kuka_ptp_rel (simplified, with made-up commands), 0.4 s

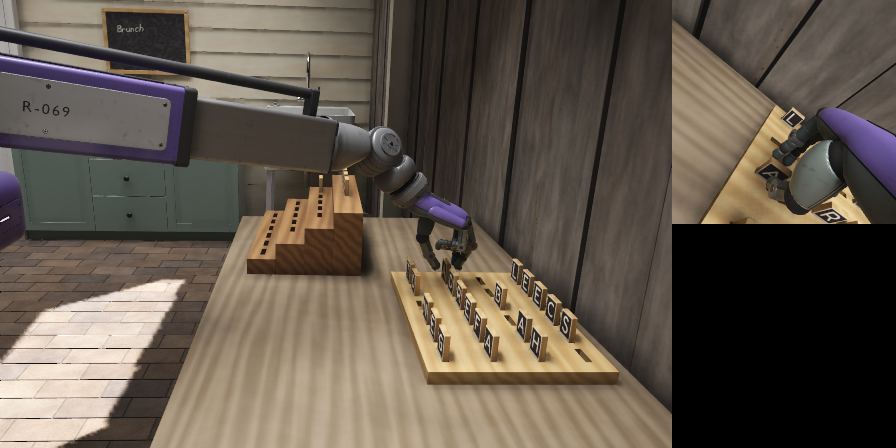R joints -29 80 189 -28 -44 43, 759 334 54, 10 0 -99, 99 0 10, 21, tips 15 30 122, 24 65 123, 7 66 123, -9 31 78, -18 32 70. Torso joints 658. Base. Camera 526 -543 382, 5 96 -29, 100 -4 3

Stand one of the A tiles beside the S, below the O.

GRIP(5.8)
SET_thumb({thumb_x 1.1, thumb_y 10.7, thumb_z 0.1})
SET_index({index_x -2.3, index_y -5.6, index_z -1.7})
SET_middle({middle_x -2.6, middle_y -5.0, middle_z 0.0})
